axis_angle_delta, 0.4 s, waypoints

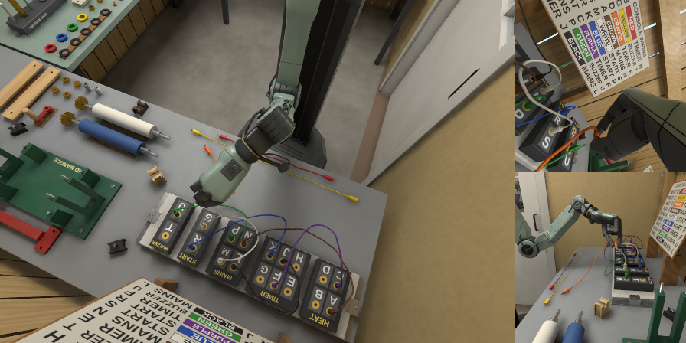R 661 32 195, 31 -51 -80, 94 6 33, 0, tips 18 43 149, 21 70 152, 8 53 76, -14 51 68. Base. Camera 789 249 852, -36 -19 -91, -50 86 2

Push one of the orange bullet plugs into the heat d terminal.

position: 0.2 10.2 0.1; rotation: 0.87 0.44 0.24 14.1; gripper: 0.1; thumb: 0.3 1.8 -0.6; index: 0.3 -1.9 -0.7; middle: 0.0 0.0 0.0; ring: 0.0 0.0 -0.1
base: 0.0 0.0 0.0
